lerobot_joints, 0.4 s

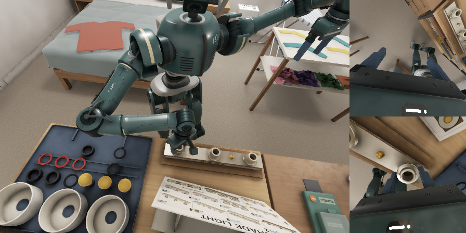R joints 66 54 -74 125 -104 96 57, 362 -199 80, 0 -1 -100, 20 -98 1, 56. L joints 149 63 -112 102 -57 115 -138, 351 332 401, 0 0 -100, 0 -100 0, 110. Torso joints 438. Base. Camera 609 -397 736, -50 31 -81, 45 89 7
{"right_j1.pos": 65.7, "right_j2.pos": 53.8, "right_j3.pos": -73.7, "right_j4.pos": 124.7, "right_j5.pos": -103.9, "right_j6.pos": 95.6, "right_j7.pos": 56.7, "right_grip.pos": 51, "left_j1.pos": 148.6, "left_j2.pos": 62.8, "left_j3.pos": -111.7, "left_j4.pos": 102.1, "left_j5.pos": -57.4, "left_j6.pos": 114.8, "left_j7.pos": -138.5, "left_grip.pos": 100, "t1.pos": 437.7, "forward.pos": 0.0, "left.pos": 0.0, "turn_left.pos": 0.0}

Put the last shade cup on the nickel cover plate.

{"right_j1.pos": 63.5, "right_j2.pos": 53.7, "right_j3.pos": -75.1, "right_j4.pos": 123.8, "right_j5.pos": -106.8, "right_j6.pos": 93.4, "right_j7.pos": 56.0, "right_grip.pos": 42, "left_j1.pos": 148.5, "left_j2.pos": 62.8, "left_j3.pos": -111.8, "left_j4.pos": 102.0, "left_j5.pos": -57.5, "left_j6.pos": 114.7, "left_j7.pos": -138.5, "left_grip.pos": 100, "t1.pos": 437.7, "forward.pos": 0.0, "left.pos": 0.0, "turn_left.pos": 0.0}
